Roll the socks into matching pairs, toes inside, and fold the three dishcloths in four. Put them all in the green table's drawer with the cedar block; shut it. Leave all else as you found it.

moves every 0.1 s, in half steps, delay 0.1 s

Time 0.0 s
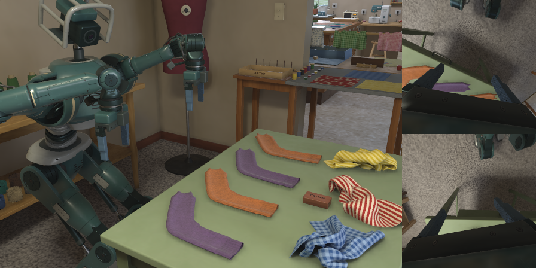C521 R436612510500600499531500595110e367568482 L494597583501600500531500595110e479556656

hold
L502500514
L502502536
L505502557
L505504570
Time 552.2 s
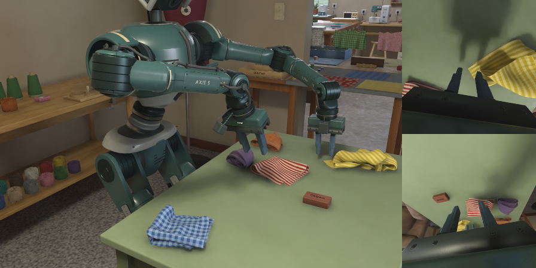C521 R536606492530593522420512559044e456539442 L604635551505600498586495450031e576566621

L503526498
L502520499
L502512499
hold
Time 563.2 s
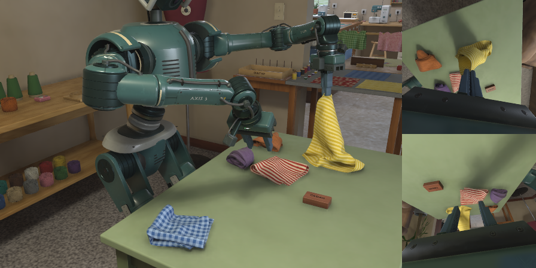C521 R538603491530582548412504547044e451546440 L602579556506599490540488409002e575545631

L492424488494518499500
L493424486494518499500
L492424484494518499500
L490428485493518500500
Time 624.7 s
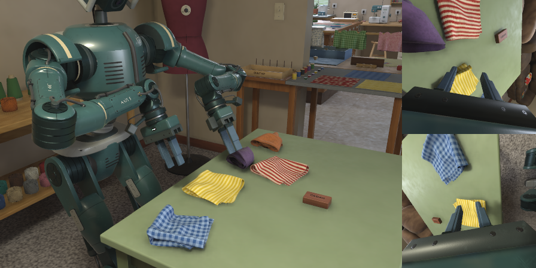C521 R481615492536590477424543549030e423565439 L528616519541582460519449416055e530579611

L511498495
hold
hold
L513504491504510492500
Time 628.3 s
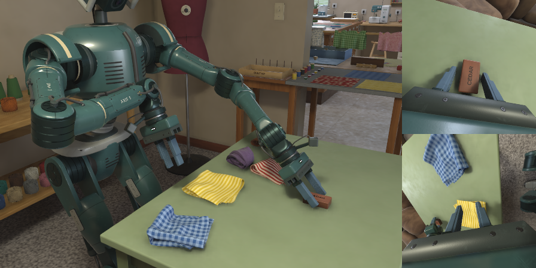C521 R481615491535591477424543549030e423565439 L581637483557573462445500417058e522576570

hold
L501500502501500502472
hold
hold
hold
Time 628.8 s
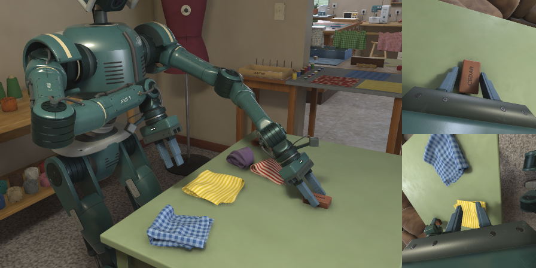C521 R481615491535591477424542549030e423565439 L581637483557573463445500417041e522576570

hold
hold
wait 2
R508502504 L498484501
R517504511 L495468503
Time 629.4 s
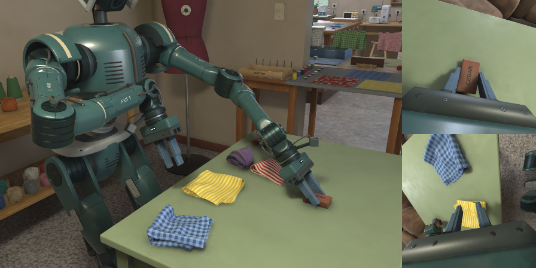C521 R481615491535591477424542550030e423565439 L581637483557573463445500417039e523576571

R523506513499500498500 L493458504
R526508514 L490458507e520472523
R528510517 L487460516
R532510520499500498500 L480468528
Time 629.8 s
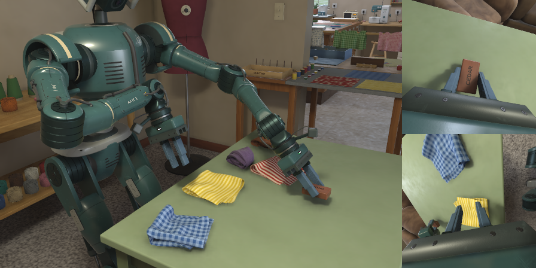C521 R486616494536590476425543549030e429567442 L579628484557573463445500417039e527570576

R535510520 L473470546501500502500
R536510522 L467470563
R536510522501500497500 L461470576502500503500
R535508520 L460472584
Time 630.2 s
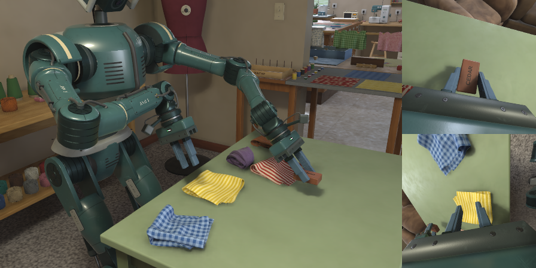C521 R493619499537590476425544549030e436569447 L573622495556574463445500417039e533567591

R534508518499500498500 L457474591
R532510520 L456476594501498502500
R531510518499500498500 L458478592502498503500
R527508516 L461482586502500503500e498478580
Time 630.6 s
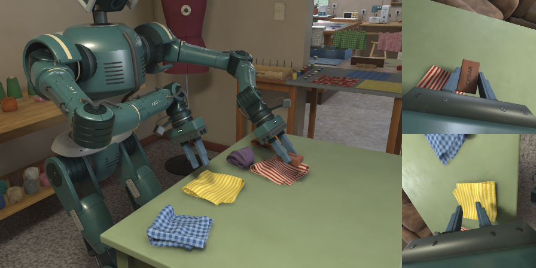C521 R500621503538589475425545549030e442570451 L564616514556575464445500416039e534565611

R523506513499500498500 L466484575
R519506511 L471486565502500503500
R513504508499498498500 L479492548
R509502506 L487496530
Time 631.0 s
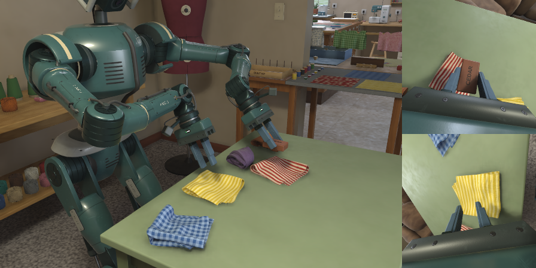C521 R505622505538589474426546549030e445571455 L557613529554576464445500416039e533561624

L493498514
R503500501
hold
hold
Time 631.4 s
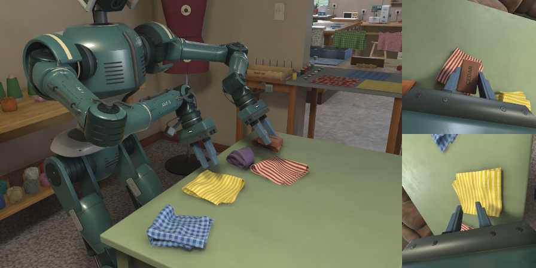C521 R506622506539588475426547548030e446571455 L555613532554576465445500416039e532561626

B500501500
B494504500
B483510500
B470518501
B459525501
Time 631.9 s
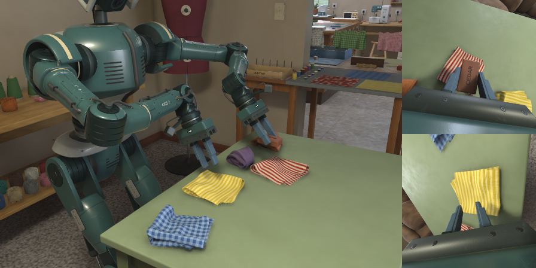C521 R504623510539589475426546548030e443571462 L554613536554577465445500416039e529561632

B451530501
B447532501
B446532501
B449530501
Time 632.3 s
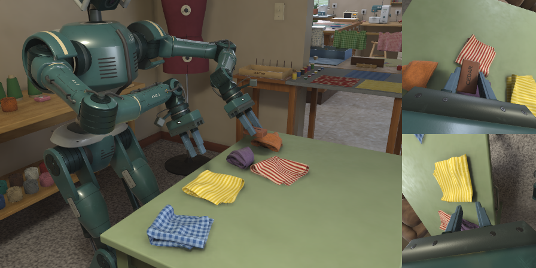C521 R493622533539588475425547548030e432571485 L543613559554576465446500416039e518561656

B455527501
B463523501
R501502497 B473517501
B486509501
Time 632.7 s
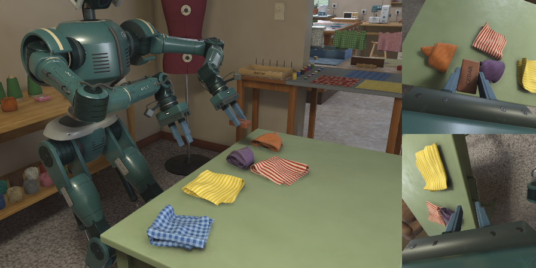C521 R484622553539588475425547547030e424571502 L534612579554576465446500416039e510561674

hold
hold
hold
hold
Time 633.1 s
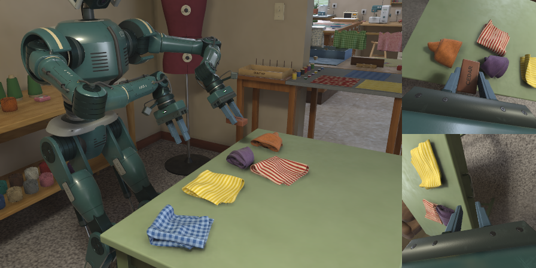C521 R483622554539588475425547547030e424571503 L533613581554576465446500416039e509561674

hold
hold
R499516498498500497500
R498532497495500492500
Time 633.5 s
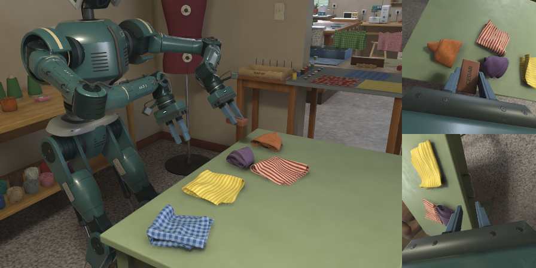C521 R483622554540588475425547547030e423572503 L533613581554576465446500416039e509561675

R497548495493500490500
R496556493493502490500
R494560494493502490500
R494562494493502490500
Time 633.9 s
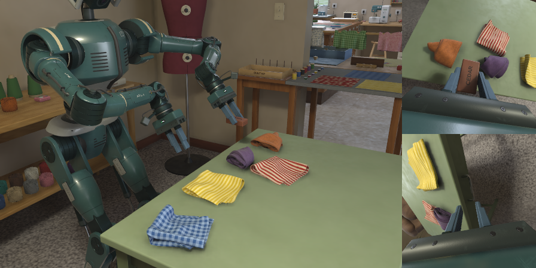C521 R482633553545584470429554546030e421578504 L533613581554576465446500416039e509561675

R495558496493500490500
R497550495493500490500
R497536495495500492500
R498524497495500492500e499510506
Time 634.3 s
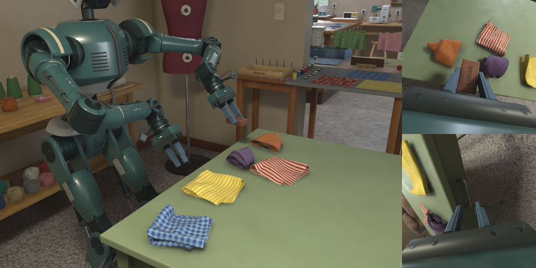C521 R481644552551579466434561543030e419584506 L533613581554576465446500416039e509561675

R501512497
hold
R500500500
hold
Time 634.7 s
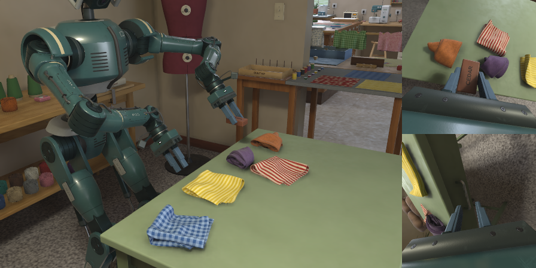C521 R481647552554577465436564542030e419584506 L533613581554576465446500416039e509561675

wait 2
R511512495496500493500
R524526489491500487497
R532540487490500485500
R535542484490500485500
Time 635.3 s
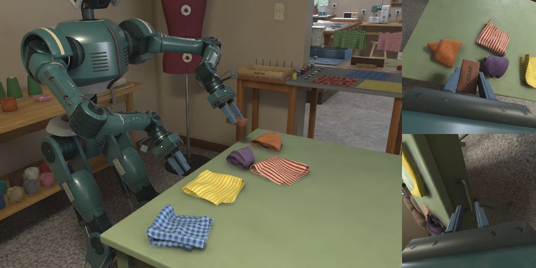C521 R486651550559571461441571539027e420587509 L533613581554576465446500416039e509561675

R536542482489500483500
R534538483490500485500
R531534482493500490500
R529528482e509504513
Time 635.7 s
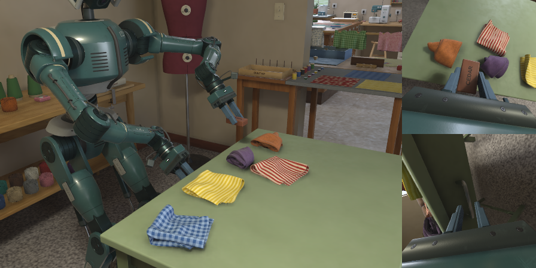C521 R493659547566562457448579534027e420592513 L533613581554576465446500416039e509561675

R525524484
R525522484
R520518487
R513512491
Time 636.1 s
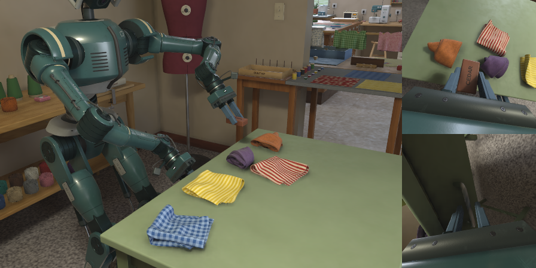C521 R498664543566561457448579533027e422592515 L533613581554576465446500416039e509561675

R507506496
hold
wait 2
R499500498500500500473
hold
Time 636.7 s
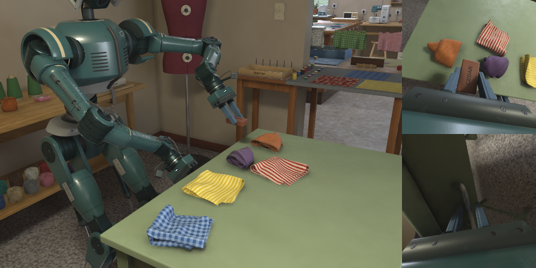C521 R499665543566562457448579533027e422593516 L533613581554576465446500416039e509561675

hold
hold
hold
hold
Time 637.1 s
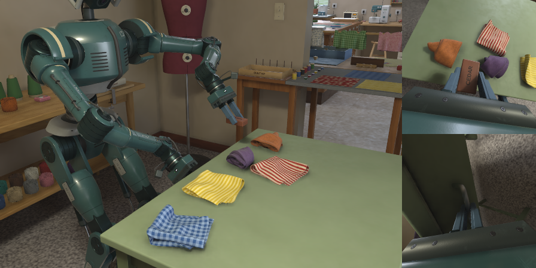C521 R499665543566562457448579533010e422593516 L533613581554576465446500416039e509561675

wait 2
R495498503
R490498507
R482498512503502501500
R470500520504502502500
R461500528507502507500
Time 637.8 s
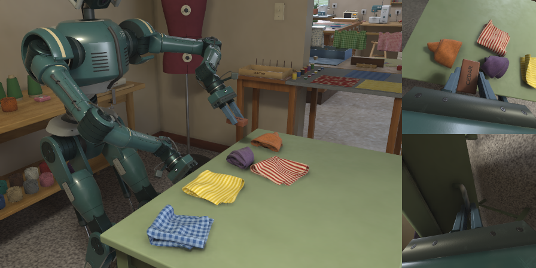C521 R498665544566562457448579533010e421593515 L533613581554576465446500416039e509561675

R456500531509502511500
R451500534513502516500e495496489
R447500536515500519500e494494487
R444500539517500520500e491496487
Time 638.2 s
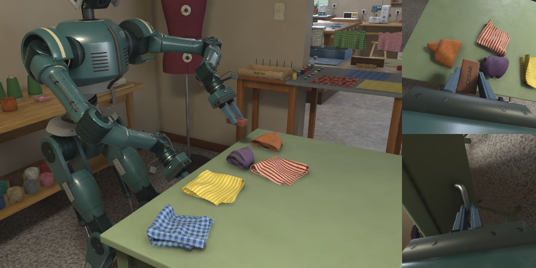C521 R490665548560569460441572537010e420592514 L533613581554576465446500416039e509561675

R441500541519502521500
R442500542517502520500
R442500542517502520500
R440500544519502521500
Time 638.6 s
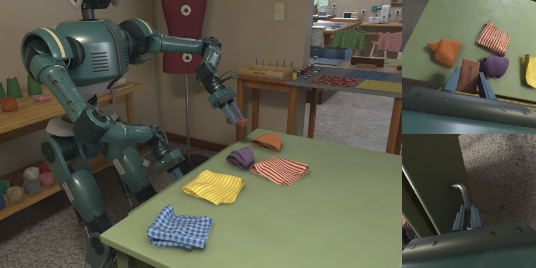C521 R480666555549580466432559543010e419593512 L533613581554576465446500416039e509561675

R440502544519502521500
R440502544519502521500
R440502544519502521500e492502495
R442502542517502520500
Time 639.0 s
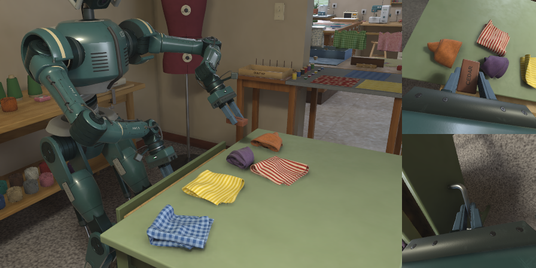C521 R469666562536590474424544548010e417593511 L533613581554576465446500416039e509561675

R443502541516502518500
R445502540517502515500
R450502537516502514500
R465502527
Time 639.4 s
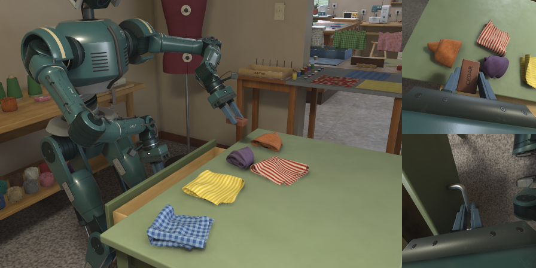C521 R460666568526595481420532551010e416594511 L533613581554576465446500416039e509561675

R480502517508502505500
hold
hold
R482504516507502503500
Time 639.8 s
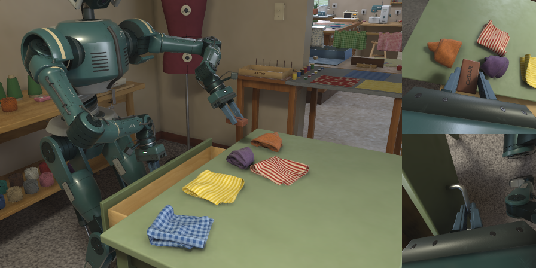C521 R458666569524596483419529551010e416595511 L533613581554576465446500416039e509561675

R472506523508502505500
R465506527509502506500
R464506528509502506500
R465506527510502508500
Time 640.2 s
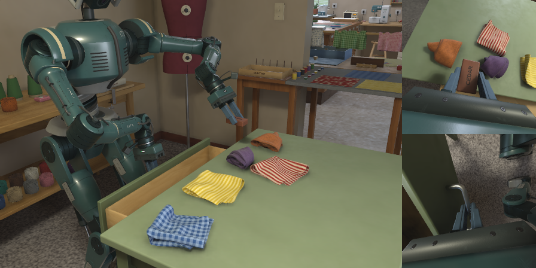C521 R454666571522596484419527551010e415596512 L533613581554576465446500416039e509561675

R464506528511502510500
R465506527511502510500
R465506527510502508500
R469508525507502507500
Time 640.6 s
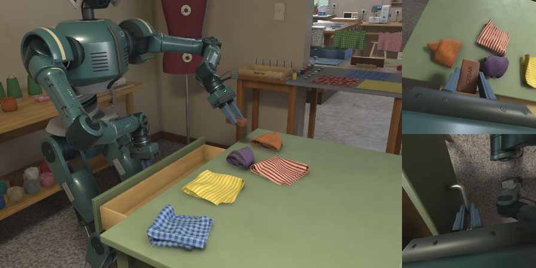C521 R449666575518597487418522552010e414597512 L533613581554576465446500416039e509561675

R470508524507502507500
R477508520
hold
hold
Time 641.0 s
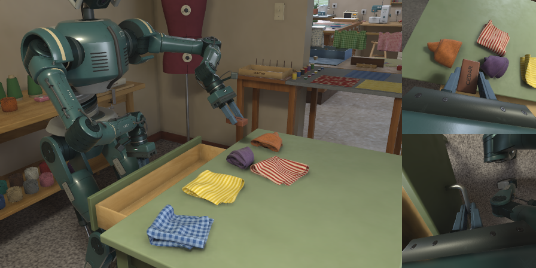C521 R446666577516598488417520552010e413598513 L533613581554576465446500416039e509561675

hold
R480508517508502505500e499504503
R472508523509502506500
R467508526509502506500
R467508526507502507500
